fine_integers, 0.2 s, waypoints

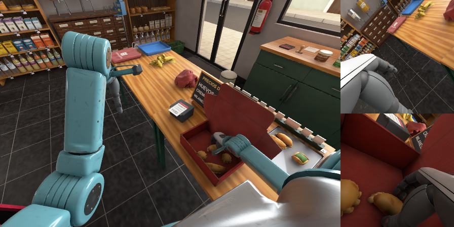R 351 -426 23, 2 -1 -100, 92 -39 2, 50, tips 15 14 125, 21 79 126, 4 79 126. L 510 -27 382, 0 0 -100, -100 0 0, 96, tips 15 12 123, 21 -106 124, 4 -106 125. Base. Head -26 46. Camera 102 -35 687, 63 -30 -72, -43 -90 0
35054,-42588,2259,26050,17248,232,5010,1476,1391,12464,2143,7924,12551,361,7877,12551,50987,-2652,38201,22215,-22206,-11,9600,1520,1198,12310,2118,-10568,12423,409,-10621,12529,0,0,0,-4496,7991

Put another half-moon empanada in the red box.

35007,-42567,2460,26050,17248,233,5108,1487,1363,12464,2137,8001,12548,366,7888,12546,50915,-2644,38121,22214,-22206,-11,9600,1520,1198,12310,2118,-10568,12423,409,-10621,12529,-12,-17,3,-4499,7989
